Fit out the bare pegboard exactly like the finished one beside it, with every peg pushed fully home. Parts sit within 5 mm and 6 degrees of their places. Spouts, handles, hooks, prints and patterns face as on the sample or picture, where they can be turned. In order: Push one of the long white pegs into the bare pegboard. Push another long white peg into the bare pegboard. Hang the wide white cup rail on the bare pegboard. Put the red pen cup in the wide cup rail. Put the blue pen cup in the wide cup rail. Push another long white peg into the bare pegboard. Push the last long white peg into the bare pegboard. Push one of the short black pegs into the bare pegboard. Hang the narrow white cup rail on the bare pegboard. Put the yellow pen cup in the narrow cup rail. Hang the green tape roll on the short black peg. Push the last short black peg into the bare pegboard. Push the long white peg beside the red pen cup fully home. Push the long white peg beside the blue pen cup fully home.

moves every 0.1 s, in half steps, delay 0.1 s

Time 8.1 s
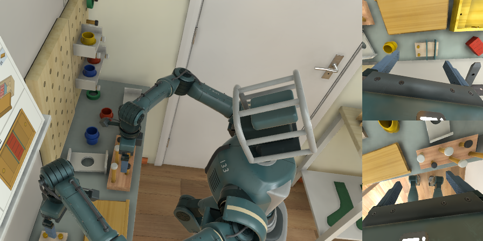C546 R495736419499600500502500600110e536695482 L458729357500600500471500404110e513689307

R500500500
hold
hold
R490514501500500500460
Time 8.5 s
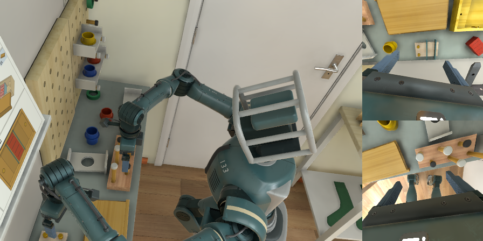C546 R495736420500600500502500600110e536695481 L458729357500600500471500404110e513689307

R480528500500500500460
R474538501500500500460
R472540501500500500460
R470540502500500500460
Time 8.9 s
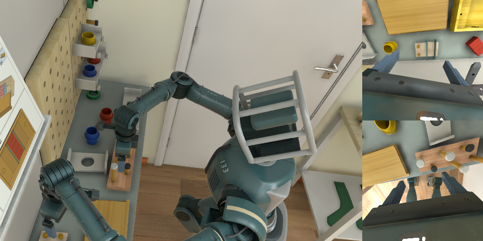C546 R491742420500600500501500600087e535698480 L457729357500600500471500404110e513689307

R470542500500500500460
R476546499500500500468
R482548500
R490546501
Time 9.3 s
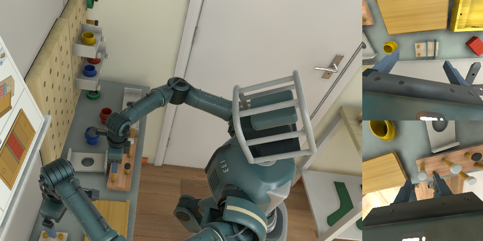C546 R485752420501600500502500600046e534704477 L457729357500600500471500404110e513689307

R496540500
R502526500
hold
R500500500
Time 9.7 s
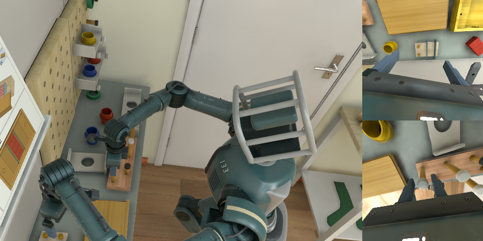C546 R485758420500600500501500600041e534707477 L457729357500600500471500404110e513689307

hold
R498500500500500502460
R500500500500500502460
R500500500500500500460
hold
